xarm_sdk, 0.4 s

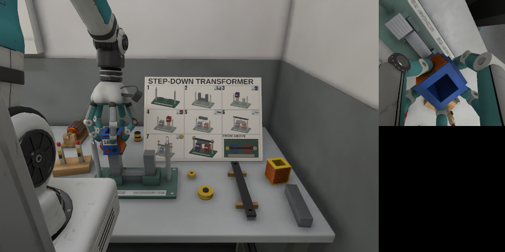R 423 -19 166, -27 5 -96, -3 100 6, 52, tips 0 -36 146, 38 -13 145, 18 28 145, -19 26 145, -33 -11 146. Base. Camera -178 -231 486, 90 -1 -43, 0 -100 1
arm.set_servo_cartesian([423.2, -19.1, 165.9, 176.6, -15.3, -177.2])
arm.set_gripper_position(278)
arm.move_thumb(0.0, -36.2, 146.0)
arm.move_index(37.8, -12.9, 145.4)
arm.move_middle(17.6, 27.9, 144.7)
arm.move_ring(-19.2, 26.0, 145.5)
arm.move_little(-33.4, -11.3, 146.0)
base.move(0.0, 0.0, 0.0)

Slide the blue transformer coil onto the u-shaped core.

arm.set_servo_cartesian([422.7, -16.0, 153.7, 176.3, -15.7, -177.1])
arm.set_gripper_position(196)
arm.move_thumb(0.0, -3.6, 128.0)
arm.move_index(-4.1, 2.1, 120.4)
arm.move_middle(19.6, -5.2, 131.5)
arm.move_ring(-15.0, -9.9, 127.1)
arm.move_little(10.1, -1.4, 116.9)
